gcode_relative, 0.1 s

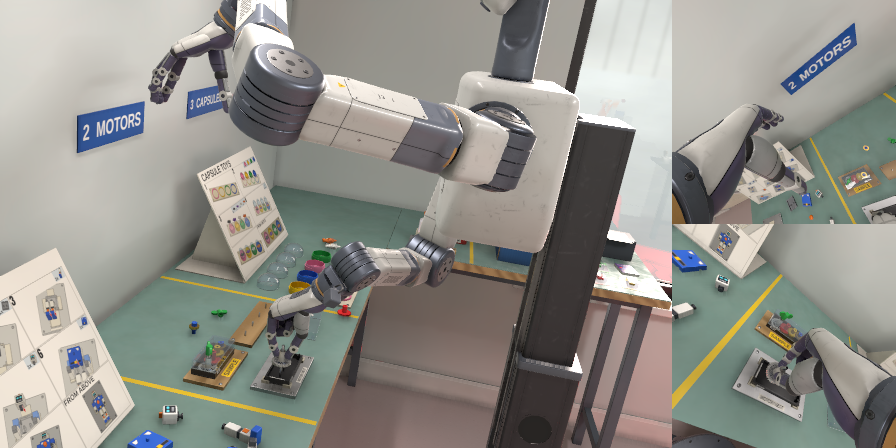R 370 98 67, 4 0 -100, 100 0 4, 1, tips 15 36 124, 16 58 125, 7 45 64, -10 41 58, -22 41 52. L 568 125 514, 0 0 -100, -100 0 0, 96, tips 15 12 123, 21 -106 124, 4 -106 125, -13 -107 122, -28 -104 102. Camera 133 1205 688, 14 -94 -30, -97 -19 13

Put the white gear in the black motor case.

T1 G91 G1 X-0.7 Y0.5 Z-2.1 A0.0 B0.0 C-0.5 S0.0
